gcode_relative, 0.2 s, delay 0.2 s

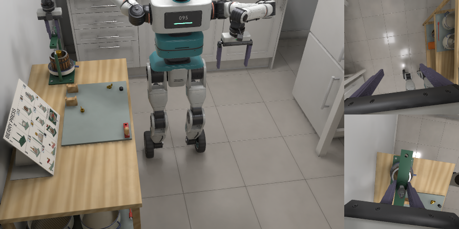R -44 -715 258, 0 0 -100, 1 100 0, 36. L 492 180 335, 0 0 -100, 0 -100 0, 128. Base. Camera 1966 -373 1354, -74 13 -66, 16 99 1

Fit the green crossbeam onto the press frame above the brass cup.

T1 G91 G1 X0.0 Y0.0 Z0.0 A0.0 B0.0 C0.0 S20.2
